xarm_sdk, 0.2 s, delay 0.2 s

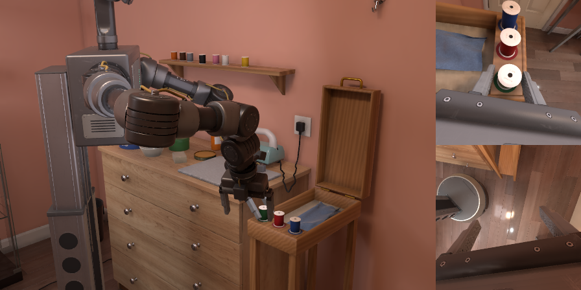R 442 -395 1007, 13 25 -96, 89 -45 0, 110. L 544 -74 847, 38 -60 -70, -84 -54 -1, 49. Base. Camera 288 -1469 1519, 7 96 -29, 100 -8 -2
right.set_servo_cartesian([441.8, -395.4, 1006.8, 180.0, -16.5, 63.1])
right.set_gripper_position(848)
left.set_servo_cartesian([543.8, -74.1, 847.2, -179.6, -45.4, -57.9])
left.set_gripper_position(382)
base.move(0.0, 0.0, 0.0)

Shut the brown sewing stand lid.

right.set_servo_cartesian([441.8, -395.5, 1006.7, 180.0, -16.5, 63.1])
left.set_servo_cartesian([537.0, -61.3, 874.2, -179.5, -45.4, -58.0])
base.move(0.1, 0.0, 0.0)
